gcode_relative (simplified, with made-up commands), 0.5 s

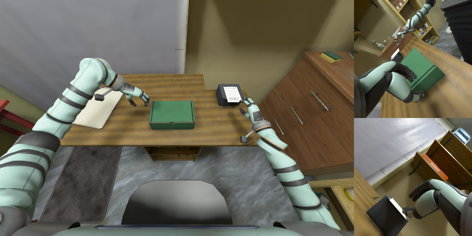R 506 -311 872, 83 10 -55, 54 15 83, 26, tips 13 20 104, 17 59 105, 3 59 105. L 499 169 891, 0 -4 -100, -4 100 -4, 36, tips 13 -15 104, 18 -64 105, 4 -63 105. Base. Head 0 48. Camera 155 -1 1317, 54 0 -84, 0 -100 0

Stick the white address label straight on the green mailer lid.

T1 G91 G1 X17.3 Y0.5 Z-30.5 A3.7 B-2.7 C-8.2 S25.5
T2 G91 G1 X0.2 Y1.6 Z-0.5 A0.0 B0.0 C0.0 S36.2
